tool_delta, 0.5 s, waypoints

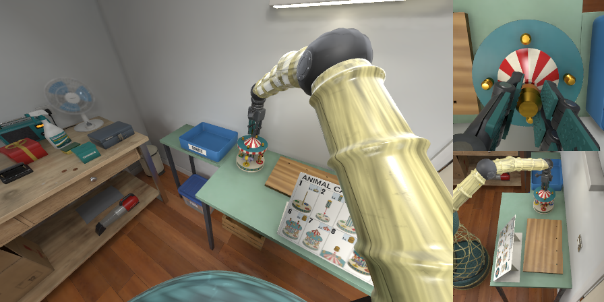R 162 464 771, -1 100 0, -64 -1 77, 24. Camera 711, 0 62 78, 100 0 0

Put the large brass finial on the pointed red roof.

R500500503501500501476
